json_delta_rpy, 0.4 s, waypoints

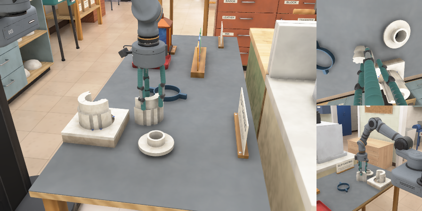R 614 -41 84, 1 0 -100, 47 -88 0, 52. Base. Camera 789 -908 571, -15 86 -49, 99 16 -1

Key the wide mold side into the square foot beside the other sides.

{"arm": {"position": {"x": 0.0, "y": -0.2, "z": 0.0}, "rotation": {"roll": 0.5, "pitch": 0.2, "yaw": -0.4}, "grip": 0.14}, "base": {"forward": 0.1, "left": 0.0, "turn_left": 0.0}}
